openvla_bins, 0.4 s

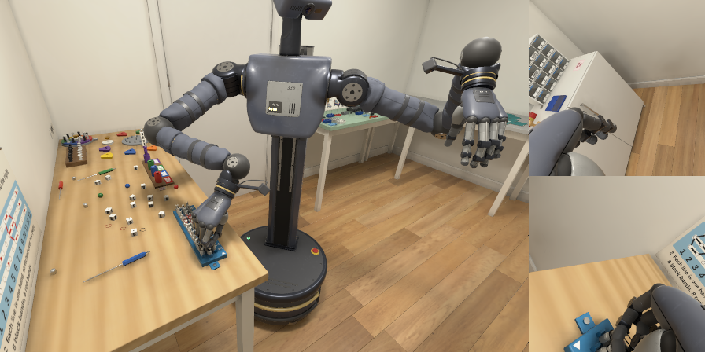R -142 185 694, -16 91 39, -46 28 -84, 0, tips 17 42 107, 20 52 108, 6 44 68, -10 41 61, -21 40 55. L 442 -58 587, -3 88 46, 25 -44 86, 96, tips 15 12 123, 21 -106 124, 4 -106 125, -13 -107 122, -28 -104 102. Base. Camera 530, 3 -88 -47

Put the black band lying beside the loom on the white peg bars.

130 127 129 158 118 155 0 128 128 128 128 128 128 128 128 128 128 128 128 128 128 128 128 128 128 128 128 128 255 128 128 128 128 128 128 128 128 128 128 128 128 128 128 128 128 128 128
